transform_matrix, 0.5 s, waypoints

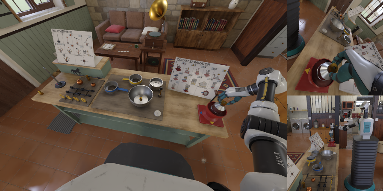R 519 -456 193, -1 0 -100, 27 96 -1, 29, tips 15 24 125, 24 68 125, 7 67 126, -10 41 66, -22 39 60. Base. Camera 74 7 733, 61 11 -79, 17 -99 -1
matrix: -0.962 0.274 -0.006 0.519 0.274 0.962 -0.004 -0.456 0.005 -0.006 -1.000 0.193; gripper: 0.029; thumb: 0.015 0.024 0.125; index: 0.024 0.068 0.125; middle: 0.007 0.067 0.126; ring: -0.010 0.041 0.066; little: -0.022 0.039 0.060
base: 0.000 0.000 0.000

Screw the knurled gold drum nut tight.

matrix: -0.563 0.826 -0.011 0.517 0.826 0.563 -0.001 -0.456 0.006 -0.009 -1.000 0.192; gripper: 0.010; thumb: 0.018 0.046 0.119; index: 0.022 0.058 0.123; middle: 0.006 0.057 0.122; ring: -0.010 0.040 0.060; little: -0.020 0.040 0.054
